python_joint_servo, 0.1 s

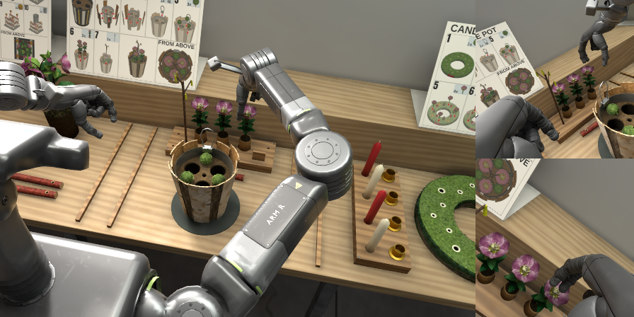R joints 111 33 -108 69 95 -57 35, 644 -191 1106, -5 11 -99, 100 8 -5, 65, tips 15 7 124, 24 87 125, 6 88 125, -10 40 66, -21 39 60. L joints 86 51 -56 125 76 -75 63, 420 89 1176, 4 -39 -92, -95 28 -16, 22, tips 15 -21 124, 15 -72 125, 6 -43 74, -10 -41 66, -21 -39 59. Torso joints 326. Base. Camera -194 -288 1796, 68 8 -73, 17 -98 6
right.servo_j([1.944, 0.573, -1.893, 1.203, 1.660, -0.993, 0.610])
right.gripper.move(0.065)
right.move_thumb(0.015, 0.007, 0.124)
right.move_index(0.024, 0.087, 0.125)
right.move_middle(0.006, 0.088, 0.125)
right.move_ring(-0.010, 0.040, 0.066)
right.move_little(-0.021, 0.039, 0.060)
left.servo_j([1.493, 0.883, -0.975, 2.181, 1.323, -1.308, 1.092])
left.gripper.move(0.022)
left.move_thumb(0.015, -0.021, 0.124)
left.move_index(0.015, -0.072, 0.125)
left.move_middle(0.006, -0.043, 0.074)
left.move_ring(-0.010, -0.041, 0.066)
left.move_little(-0.021, -0.039, 0.059)
torso.move(0.326)
base.move(0.000, 0.000, 0.000)

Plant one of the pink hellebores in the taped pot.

right.servo_j([1.879, 0.444, -1.904, 0.962, 1.613, -0.982, 0.555])
right.gripper.move(0.066)
right.move_ring(-0.009, 0.040, 0.066)
left.servo_j([1.494, 0.875, -0.978, 2.184, 1.315, -1.309, 1.103])
left.move_index(0.015, -0.073, 0.125)
